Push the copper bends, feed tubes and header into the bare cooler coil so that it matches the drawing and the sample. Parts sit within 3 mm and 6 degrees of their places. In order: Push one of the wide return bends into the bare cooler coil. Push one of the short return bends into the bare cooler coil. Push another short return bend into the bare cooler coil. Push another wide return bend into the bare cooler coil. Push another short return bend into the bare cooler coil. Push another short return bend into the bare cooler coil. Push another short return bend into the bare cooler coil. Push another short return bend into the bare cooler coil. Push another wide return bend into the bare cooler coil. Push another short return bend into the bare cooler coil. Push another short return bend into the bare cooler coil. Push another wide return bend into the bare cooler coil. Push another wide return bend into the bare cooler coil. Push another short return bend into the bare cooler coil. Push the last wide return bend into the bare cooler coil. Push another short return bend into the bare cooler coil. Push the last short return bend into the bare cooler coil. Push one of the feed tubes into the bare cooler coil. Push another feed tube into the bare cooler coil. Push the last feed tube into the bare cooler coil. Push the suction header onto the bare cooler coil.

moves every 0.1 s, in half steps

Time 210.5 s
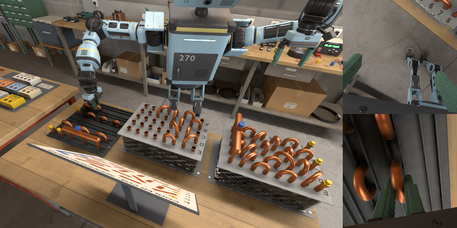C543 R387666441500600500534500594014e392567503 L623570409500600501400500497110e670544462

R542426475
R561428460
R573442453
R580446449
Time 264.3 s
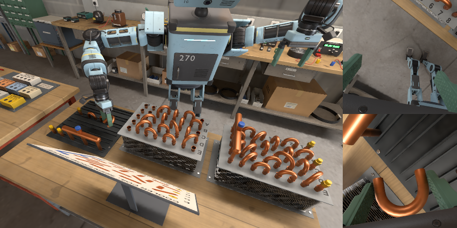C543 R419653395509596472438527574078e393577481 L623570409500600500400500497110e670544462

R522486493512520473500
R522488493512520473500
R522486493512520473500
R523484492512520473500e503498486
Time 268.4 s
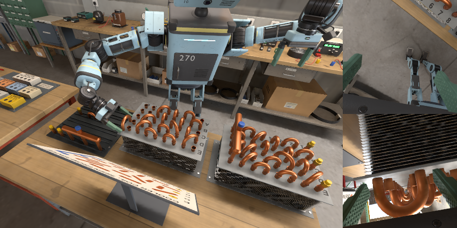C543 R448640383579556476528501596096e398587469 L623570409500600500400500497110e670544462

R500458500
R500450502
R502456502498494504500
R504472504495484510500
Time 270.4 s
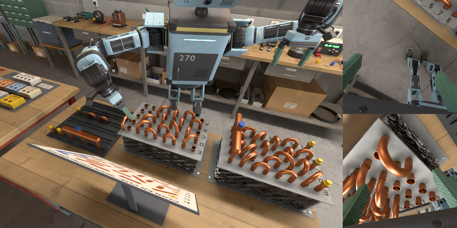C543 R449626387536593508436518575096e403580455 L623570409500600500400500497110e670544462

R500494502489472521500
R498494502491472519500
R498494500491470519460
R498494500491470521460e505486488
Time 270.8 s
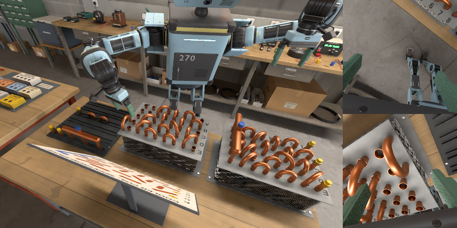C543 R448625387519598506419512557086e404579452 L623570409500600500400500497110e670544462

R498494500491472521460
R498494500491472519460
R502488500491474519472
R506484502491476517500
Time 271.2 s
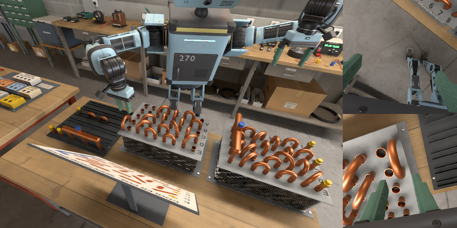C543 R448623387504600502408503539036e405576450 L623570409500600500400500497110e670544462

R508494503493482512500
R504514500
R502522500
hold
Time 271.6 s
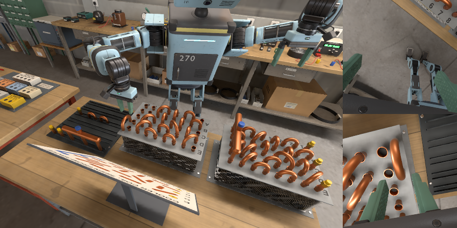C543 R449625387500600500406500534036e406577450 L623570409500600500400500497110e670544462

hold
hold
R498514498
R496530494
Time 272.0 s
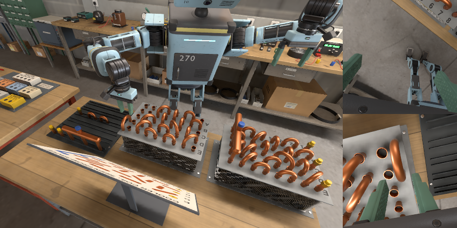C543 R449627387500600500406500534036e406577450 L623570409500600500400500497110e670544462

R497540492500502500500
R497540490
R496536494
R498528496
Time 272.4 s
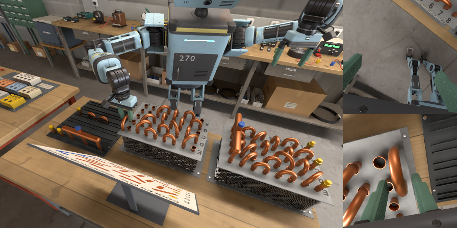C543 R448635385500600500406500535036e406580449 L623570409500600500400500497110e670544462

R498516498
R500506498
hold
R500500500500500500464
hold
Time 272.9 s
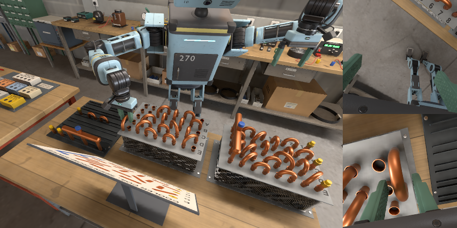C543 R448637385500600500406500535032e406581449 L623570409500600500400500497110e670544462

hold
hold
R500496500
R500480500
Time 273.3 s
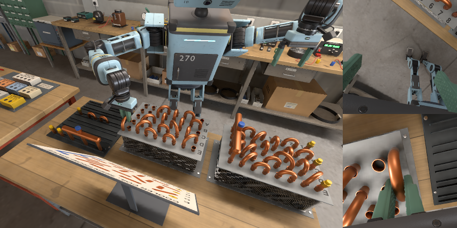C543 R448637385500600500406500535014e406581449 L623570409500600500400500497110e670544462

R500460500
R504442500
R506436502500502500500
R510448505502514500500
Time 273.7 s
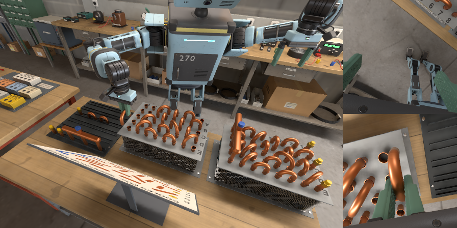C543 R449625385500600499406500535014e406577449 L623570409500600500400500497110e670544462

R516468505502526500500
R520488507500534500500
R522498507500536500500
R524504508500536500500
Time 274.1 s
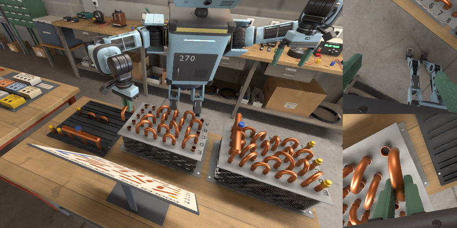C543 R453621387500600500417500556014e407577447 L623570409500600500400500497110e670544462

R524504508500536500500
R523504510500536500500e504496494
R523504510500536500500
R524502508500536500500
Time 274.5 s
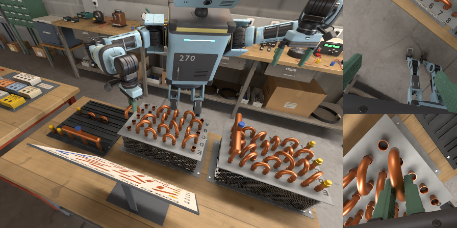C543 R457622388500600500433500574014e408576446 L623570409500600500400500497110e670544462

R524504508502536500500
R525508510500532498500
R527516510500526498500
R520524507500516500500
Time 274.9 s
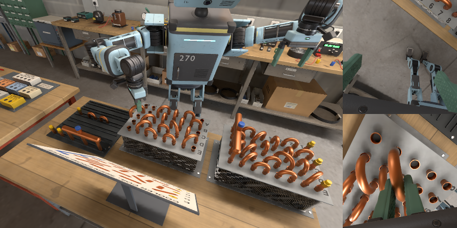C543 R463624390500600500456500590014e410578444 L623570409500600500400500497110e670544462

R510530505
R502520502
R500508500
hold
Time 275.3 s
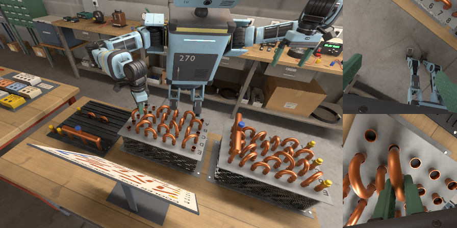C543 R465628391500600500458500591014e410580444 L623570409500600500400500497110e670544462

hold
R500508498
R502516498
R502516498500498500500
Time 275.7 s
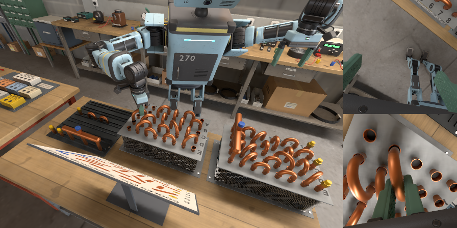C543 R465631391500600500458500591014e410580444 L623570409500600500400500497110e670544462

R500512498
R500512500
R500514500
R500518500
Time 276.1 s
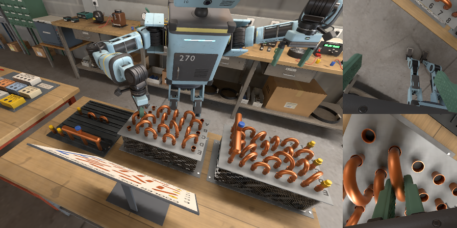C543 R465633391500600500457500590014e410581444 L623570409500600500400500497110e670544462

R500518500
R500512500
hold
hold
hold
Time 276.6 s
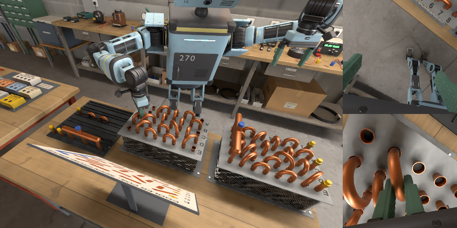C543 R465635391500600500457500590014e410582444 L623570409500600500400500497110e670544462

R500508500500500500510
R500508500500500500508
hold
hold
